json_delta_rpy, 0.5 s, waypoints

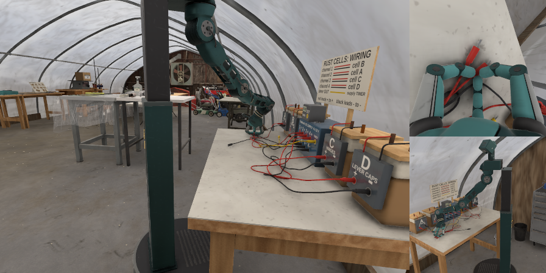R 551 249 5, 28 46 -85, 96 -9 26, 9, tips 0 -14 136, 11 6 135, -10 6 136. Base. Camera -205 -926 327, 31 92 -25, 95 -32 2

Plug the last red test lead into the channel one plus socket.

{"arm": {"position": {"x": -1.4, "y": 1.4, "z": 36.1}, "rotation": {"roll": 3.8, "pitch": -2.1, "yaw": -0.1}, "grip": 0.00, "thumb": {"thumb_x": 0.0, "thumb_y": 5.4, "thumb_z": -2.1}, "index": {"index_x": -6.3, "index_y": -3.9, "index_z": -2.9}, "middle": {"middle_x": 5.1, "middle_y": -3.1, "middle_z": -3.1}}, "base": {"forward": -0.1, "left": 0.0, "turn_left": 0.0}}
